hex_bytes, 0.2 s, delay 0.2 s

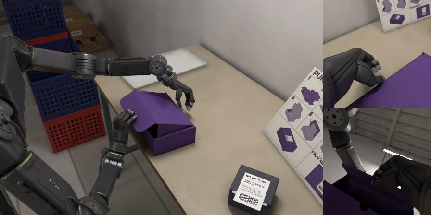R -135 680 863, 52 -11 85, -22 -97 1, 0, tips 12 34 104, 17 45 105, 3 45 106, -10 45 101, -23 42 91. L 72 728 954, 4 88 -48, -97 -9 -24, 16, tips 12 -25 104, 17 -53 105, 3 -54 105, -10 -54 102, -23 -55 92. Base. Camera 802, -2 60 80, 100 3 0

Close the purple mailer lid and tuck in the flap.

7788248B985878B6F2FFF8008008008037F47F58007EE7F9800800800800800800800800800800800800C608038147FB800800800800800800800800800800800800800800800
